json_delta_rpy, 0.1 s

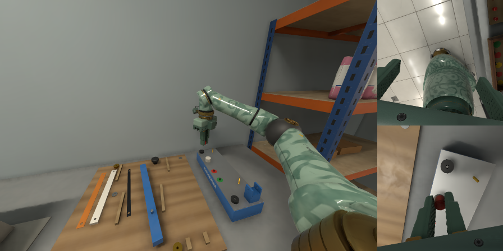R 540 -501 143, 1 -1 -100, -4 -100 1, 15. L 331 350 63, -7 -1 -100, 49 -87 -3, 110. Base. Head -46 20. Camera 222 -67 422, 65 -67 -35, -72 -70 0

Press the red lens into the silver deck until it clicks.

{"right": {"position": {"x": -16.7, "y": 9.6, "z": -1.1}, "rotation": {"roll": -0.1, "pitch": -0.1, "yaw": 3.5}, "grip": 0.00}}
